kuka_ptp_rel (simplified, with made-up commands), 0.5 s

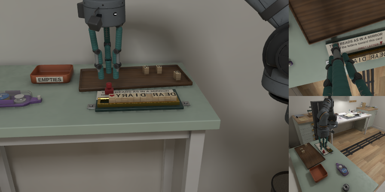R joints -8 51 40 72 -26 77 -3, 530 -305 73, -1 -8 -100, -88 -48 5, 30. Torso joints 696. Camera 516 408 342, -11 -89 -43, -99 11 2

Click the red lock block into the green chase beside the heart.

PTP_REL {A1 2.30, A2 -1.28, A3 1.97, A4 -1.46, A5 1.81, A6 1.77, A7 -2.74}
